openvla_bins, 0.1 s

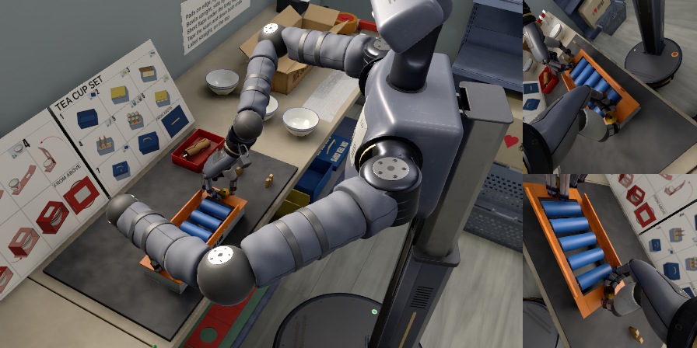R -99 50 1381, 18 72 67, -98 17 8, 20, tips 14 29 124, 24 63 125, 6 65 125, -10 43 56, -22 42 51. L -228 208 1204, -17 82 55, -64 33 -70, 20, tips 17 -29 124, 24 -65 125, 6 -64 125, -10 -43 56, -22 -42 51. Base. Camera 1055, 3 -74 -68

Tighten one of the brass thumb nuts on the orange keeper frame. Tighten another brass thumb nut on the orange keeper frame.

127 128 128 126 161 159 15 128 128 128 128 128 128 128 128 128 128 128 128 128 128 128 127 128 128 126 160 159 13 128 128 128 128 128 128 128 128 128 128 128 128 128 128 128 128 128 128
